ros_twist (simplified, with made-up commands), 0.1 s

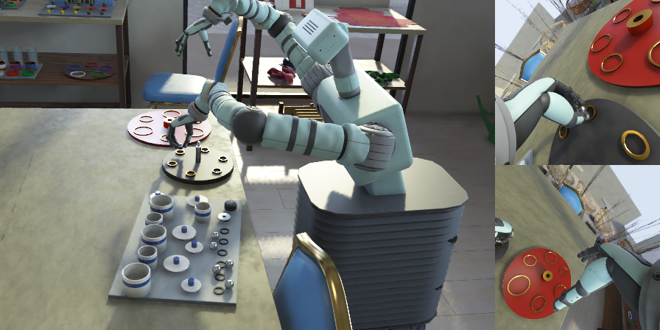R 555 -335 274, 0 0 -100, 100 0 0, 81, tips 13 -10 103, 18 89 104, 3 90 105. L 607 -133 48, 0 0 -100, -97 22 0, 13, tips 13 -27 104, 18 -52 105, 4 -52 105. Base. Camera 675 1303 765, -17 -86 -48, -99 16 7

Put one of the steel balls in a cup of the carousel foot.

right_twist: {linear: {x: 0.000, y: 0.000, z: 0.000}, angular: {x: 0.00, y: 0.00, z: 0.00}}
right_gripper: {position: 0.081}
right_thumb: {thumb_x: 0.000, thumb_y: 0.000, thumb_z: 0.000}
right_index: {index_x: 0.000, index_y: 0.000, index_z: 0.000}
right_middle: {middle_x: 0.000, middle_y: 0.000, middle_z: 0.000}
left_twist: {linear: {x: -0.001, y: 0.003, z: -0.047}, angular: {x: 0.00, y: 0.00, z: 0.00}}
left_gripper: {position: 0.000}
left_thumb: {thumb_x: 0.001, thumb_y: 0.015, thumb_z: 0.005}
left_index: {index_x: 0.000, index_y: 0.000, index_z: 0.000}
left_middle: {middle_x: 0.000, middle_y: 0.000, middle_z: 0.000}
cmd_vel: {linear: {x: 0.000, y: 0.000}, angular: {z: 0.00}}
